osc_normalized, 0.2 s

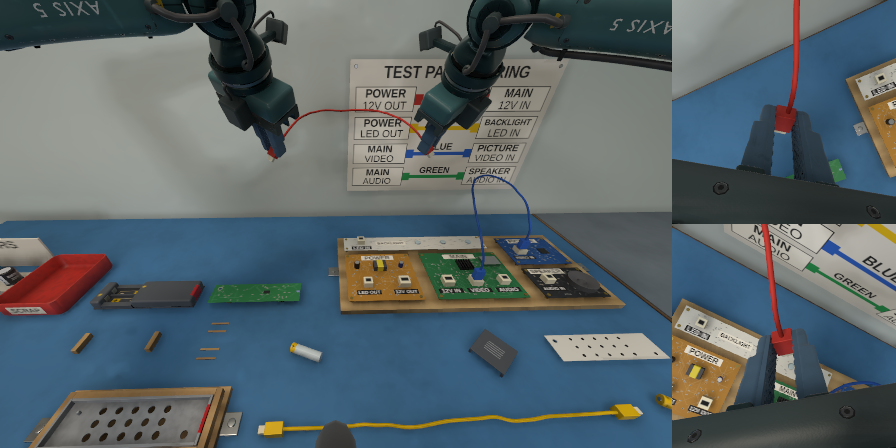R 570 -172 1054, 56 4 -83, 58 -74 35, 16. L 538 106 1059, 53 -3 -84, -51 -81 -29, 16. Base. Head 0 34. Camera 118 0 1183, 83 0 -56, 0 -100 0

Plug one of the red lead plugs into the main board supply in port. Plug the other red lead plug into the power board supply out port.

[-0.064, -0.055, 0.005, 0.138, -0.112, -0.127, 1.00, -0.045, -0.171, 0.008, -0.119, -0.127, 0.115, 1.00, 0.000, 0.000, 0.000, 0.000, 0.000]
